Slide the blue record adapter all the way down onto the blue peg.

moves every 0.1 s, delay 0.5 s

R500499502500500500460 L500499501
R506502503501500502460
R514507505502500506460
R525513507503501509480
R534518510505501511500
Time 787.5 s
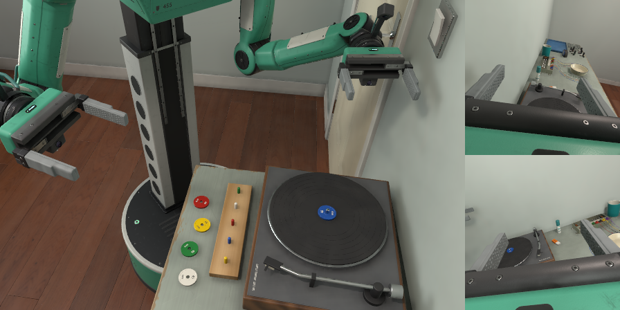C543 R454596356593506463462504407110e381642451 L572609403498508400400502502110e516650516

R541521512505501512500
R544522513505500513500
R546524513506500513500
R546525513506501513500e533510483
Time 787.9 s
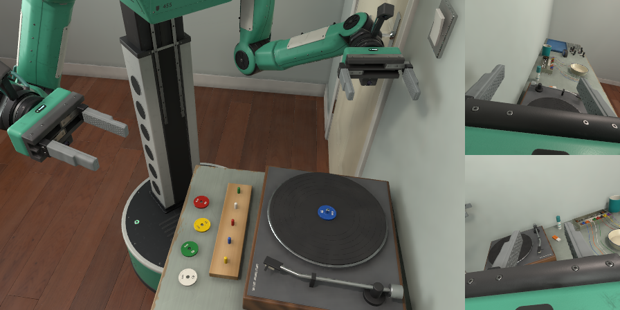C543 R460599357592515463462503408056e380642449 L571609403498508400400502502110e516650516

R546525513505501513500e539511485 L500499502
R546525514505501513500
R544525513505501513500
R544525513506500513500
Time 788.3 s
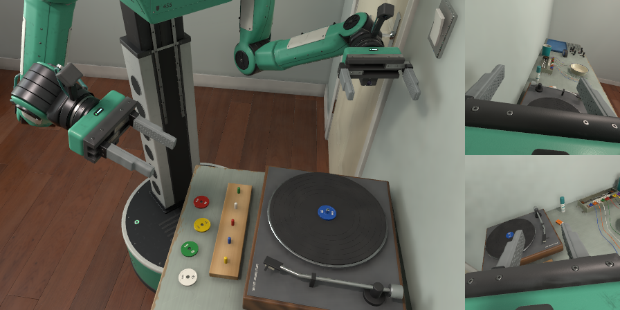C543 R479609361587535464460504408056e386644443 L572609403498508400400502502110e516650516

R545526513506500513500
R544526513505501513500
R544526513505501513500e536498481
R544526513506500513500e518489454
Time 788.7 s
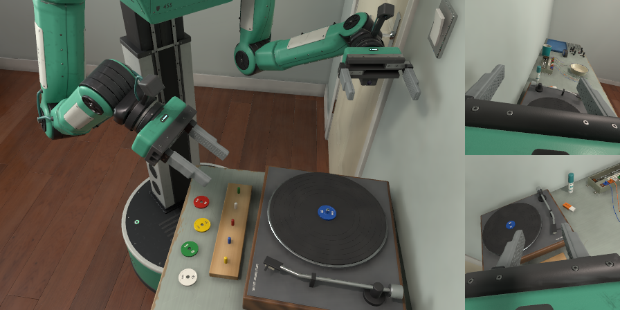C543 R497620366579551466458504409056e399648438 L572609403498508400400502502110e516650516

R542527512506500513500e510483439
R539529510506501513500e518481447
R539529511506501512500e531484463
R538527513506501512500e536483469
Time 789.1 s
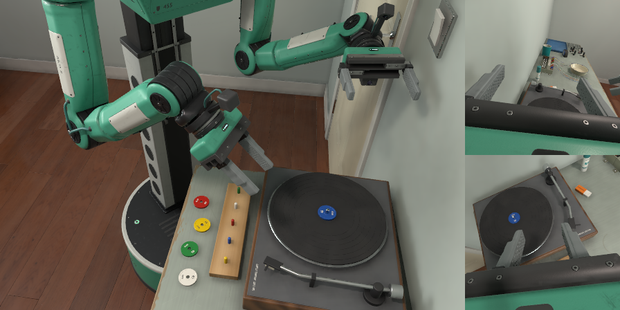C543 R516631371567568470456503410056e417649433 L572609403498508400400502502110e516650516

R533525512506500513500e535480469
R526521509506500513500e532477470
R518517506505501510500e526480477
R511511504504501507500e518486486
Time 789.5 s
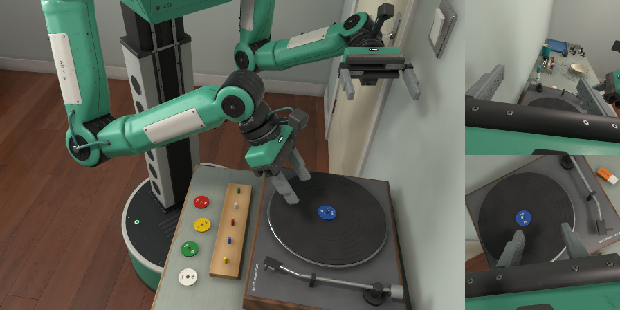C543 R535644376551583476455501411056e426643413 L572609403498508400400502502110e516650516

R506505503502500504500e511492493
R502501503
hold
hold
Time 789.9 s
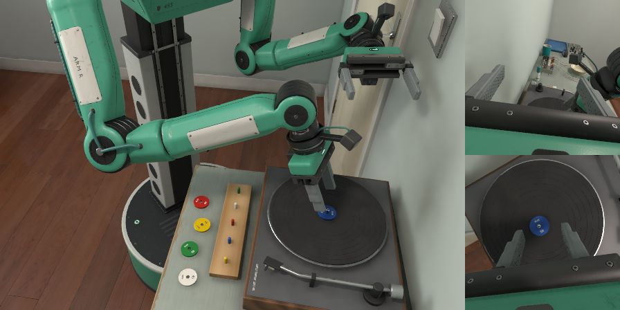C543 R550655380532593483454500411056e443633398 L572609404498508400400502502110e516650516

R499499500
hold
hold
R499499500
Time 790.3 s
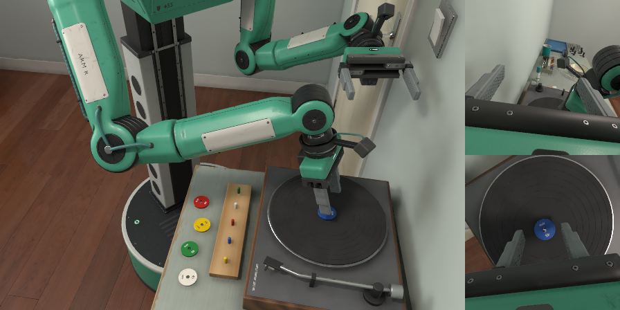C543 R551657381528595484454499411056e446631396 L572609404498508400400502502110e516650516

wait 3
R501504500e500498497
R502509499e499496493
R502513498e498494490
R501513499e497493488
R499511499e497493490
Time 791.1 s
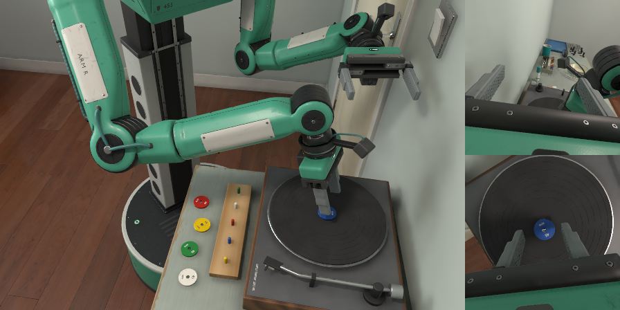C543 R551657381529595484454499411056e446631396 L572609404498508400400502502110e516650516

R499508501e497494492
R499506501e498495493
R499503500e499495493
hold
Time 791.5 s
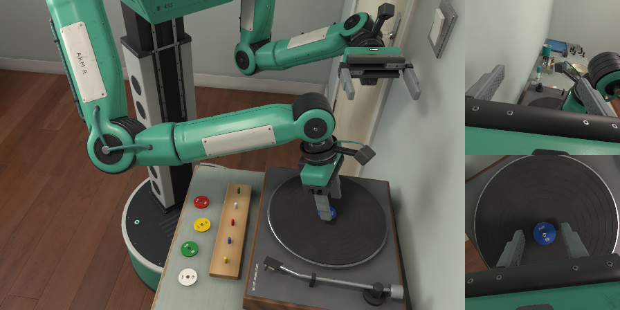C543 R552661380529595484454499411056e445630393 L572609404498508400400502502110e516650516

hold
R499500501
R499500501500500500472
hold
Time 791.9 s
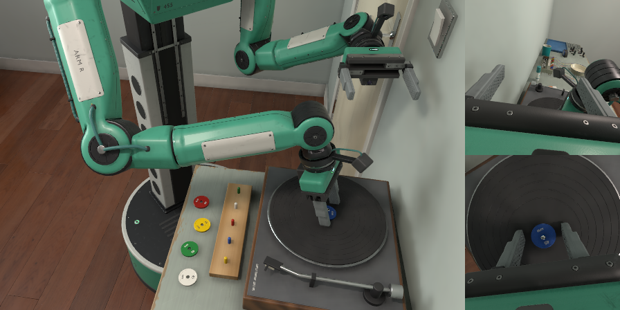C543 R552665380529594484453499412056e444627390 L572609404498508400400502502110e516650516

hold
hold
hold
hold
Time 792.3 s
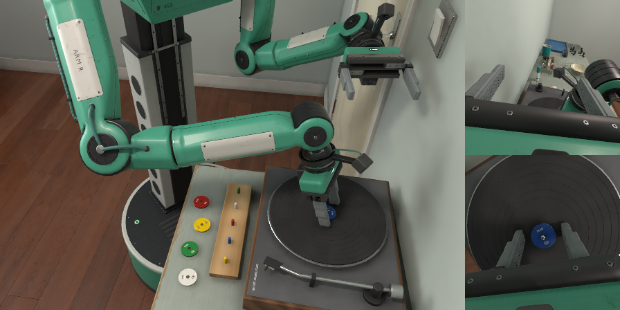C543 R552665380529594485454500411043e444627389 L572609404498508400400502502110e516650516

R500496500e501496495
R499491500e501492490
R499485500e501488486
R498481500e501489488 L499499501
R489481500500502500500
R479485500501504500500
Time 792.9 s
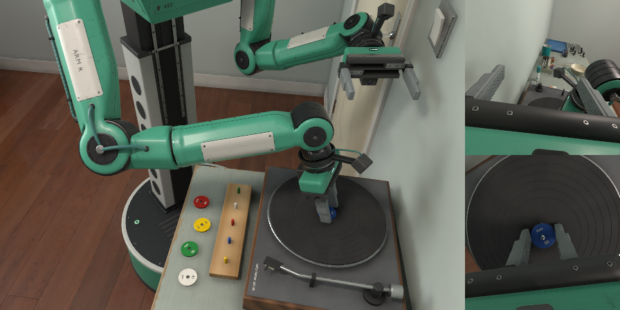C543 R552665380529595485454500411037e444627389 L572609404498508400400502502110e516650516

R466489499501505500500
R456491497500506500500
R449495497500506500500
R445499497500506500500
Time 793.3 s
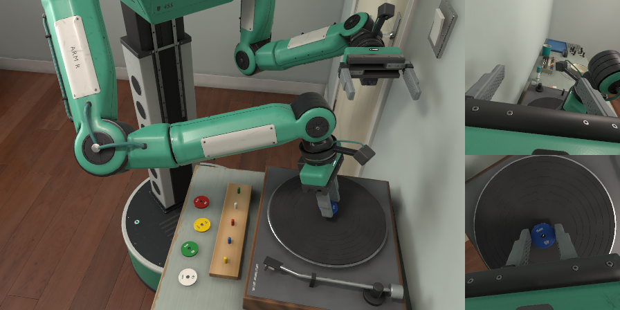C543 R552658380529594484453499412037e444623384 L572609404498508400400502502110e516650516

R444504497500506501500
R445508498500506501500
R448513498500507500500
R452516498500507500500
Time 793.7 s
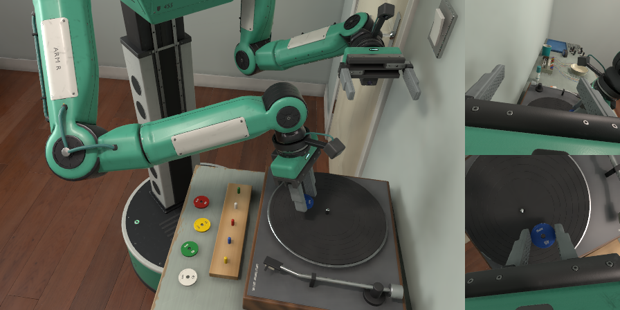C543 R533654378528594482445500416037e427623381 L572609404498508400400502502110e516650516

R462519499500506500500
R472520499500506500500
R483517499500505501500
R491512500500503501500
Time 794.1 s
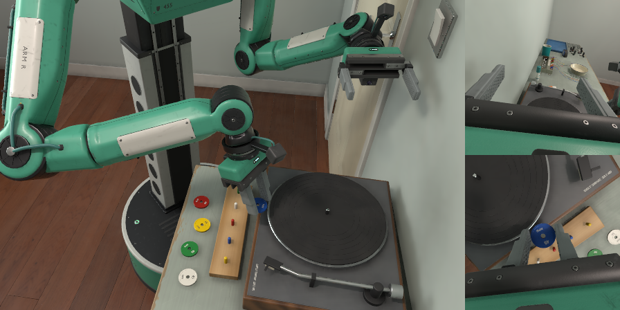C543 R512657377526594480439500421037e409623381 L572609404498508400400502502110e516650516

R496506501
hold
hold
R500499501
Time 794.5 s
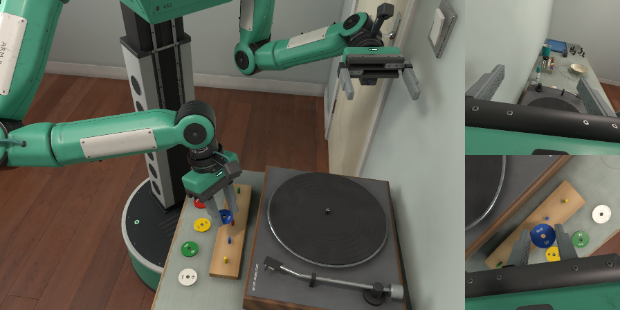C543 R497665376524594477431500427037e392622385 L572609404498508400400502502110e516650516

hold
hold
R501499502
hold
hold
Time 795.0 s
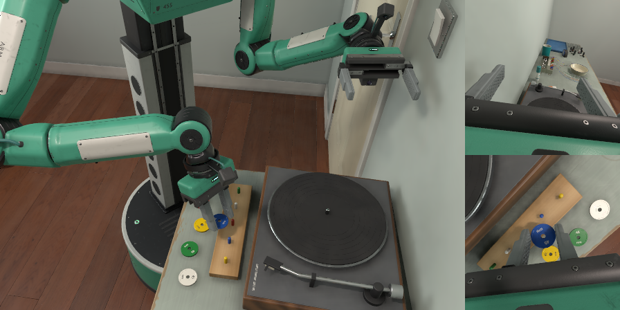C543 R495668375523595477430500429037e390622386 L572609403498508400400502502110e516650516

hold
R503500498
R507502494
R509505491
R509506490
R508507492
R505508495
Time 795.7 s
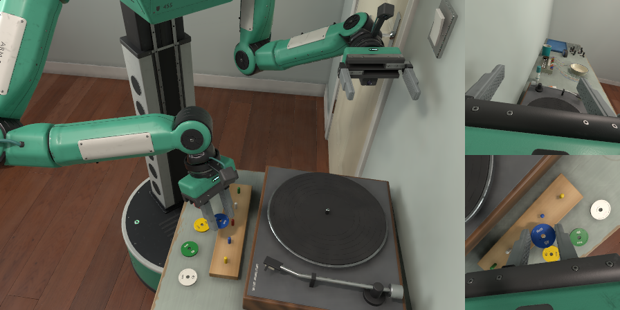C543 R496668376523595477430500429037e390622386 L572609404498508400400502502110e516650516

R502508498
R500506501
R500506501
R500506501
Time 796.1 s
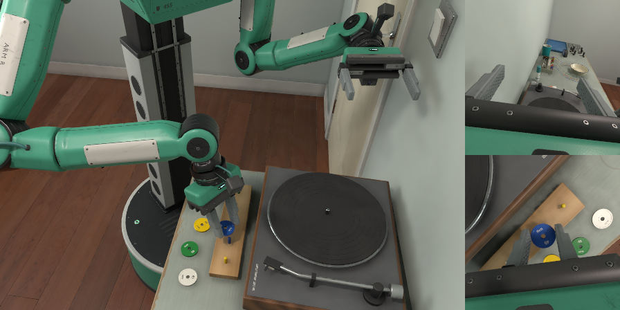C543 R500670371523595477430500429037e394623386 L572609403498508400400502502110e516650516

R500506501
R500507502
R500507502
R500507501
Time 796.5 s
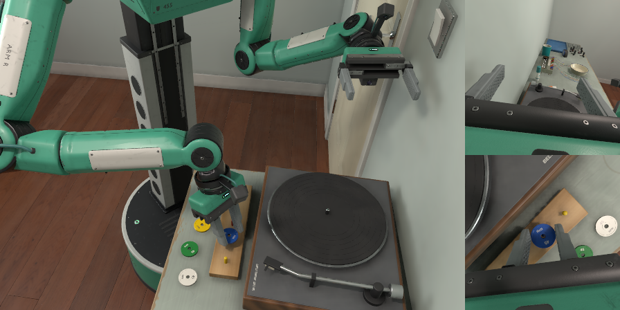C543 R501674370523595477430500429037e395624386 L572609404498508400400502502110e516650516

R500506501
R500504501
hold
hold
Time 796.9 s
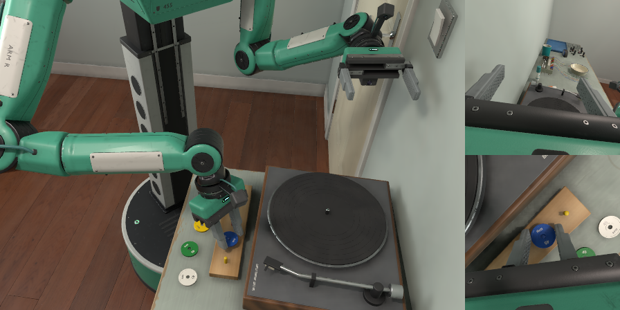C543 R501677370523595477430500429037e395625387 L572609403498508400400502502110e516650516

R500500501
R500499501
hold
R500499501500500500515
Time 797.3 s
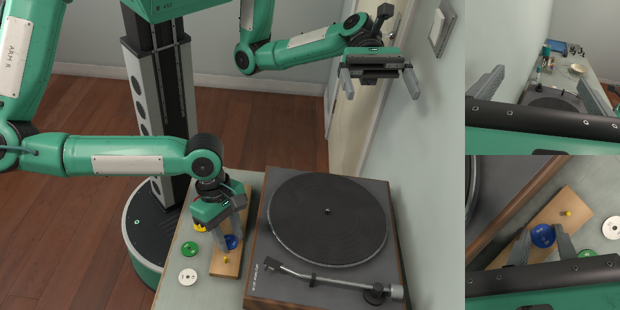C543 R501679370523595477430500429037e395625388 L572609404498508400400502502110e516650516

hold
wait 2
R500498501
R500494501
R499488501
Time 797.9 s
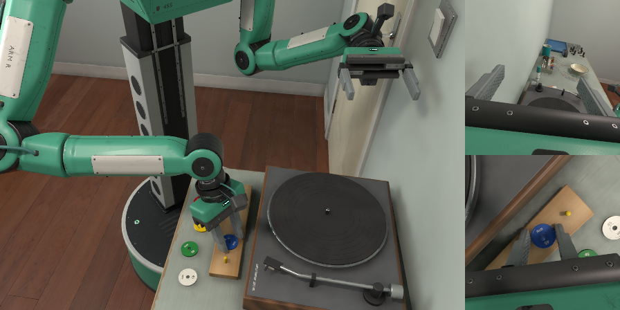C543 R501679370523595477430500429049e395625388 L572609403498508400400502502110e516650516

R498479503500500501500
R496470505501500501500
R492463509
R488459513501500501500
R485462517
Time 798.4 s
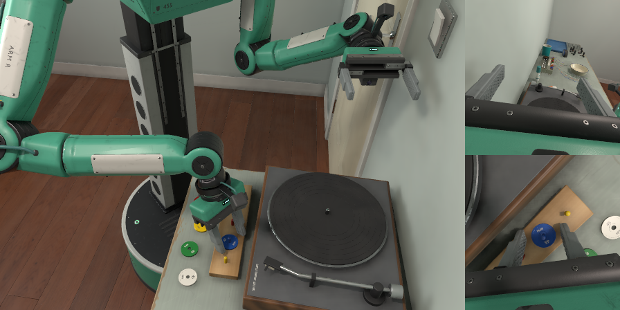C543 R501678370523595477430500429052e395625388 L572609403498508400400502502110e516650516

R484466517501501501500
R486476514
R490483511
R495491506
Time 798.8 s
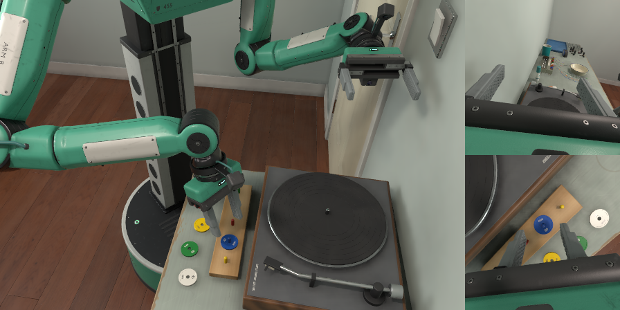C543 R497662374522595478430500428052e392621384 L572609403498508400400502502110e516650516

R499497503
hold
hold
hold
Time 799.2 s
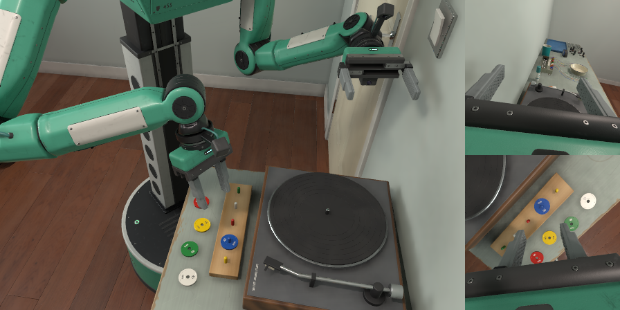C543 R491651380521595479430500429052e389618383 L572609404498508400400502502110e516650516

hold
hold
hold
hold
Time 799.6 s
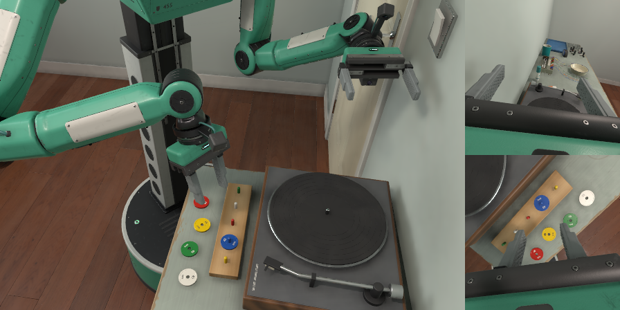C543 R491651380521595479430500429052e389618383 L572609403498508400400502502110e516650516

hold
hold
hold
hold
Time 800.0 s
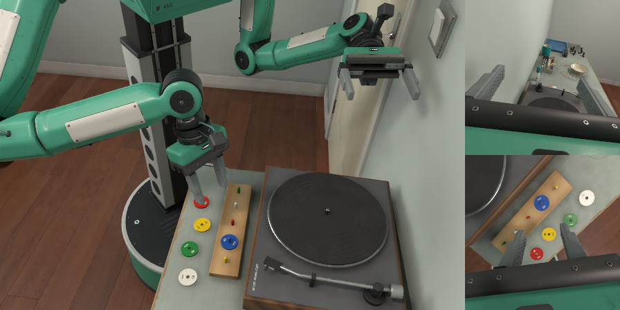C543 R491651380521595479430500429052e389618383 L572609403498508400400502502110e516650516

done
